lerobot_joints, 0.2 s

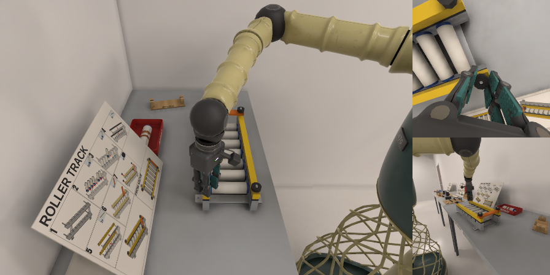R joints 92 17 79 106 -92 -79 -75, 625 132 107, 1 0 -100, 27 96 0, 25. Torso joints 692. Base. Camera 466 578 665, 26 -73 -63, -93 -36 2
{"j1.pos": 91.8, "j2.pos": 16.9, "j3.pos": 78.8, "j4.pos": 106.0, "j5.pos": -91.9, "j6.pos": -79.5, "j7.pos": -75.2, "grip.pos": 23, "t1.pos": 692.5, "forward.pos": 0.0, "left.pos": 0.0, "turn_left.pos": 0.0}

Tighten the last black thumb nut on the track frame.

{"j1.pos": 92.8, "j2.pos": 17.2, "j3.pos": 79.3, "j4.pos": 106.4, "j5.pos": -90.9, "j6.pos": -79.5, "j7.pos": -49.3, "grip.pos": 0, "t1.pos": 678.4, "forward.pos": 0.0, "left.pos": 0.0, "turn_left.pos": 0.0}
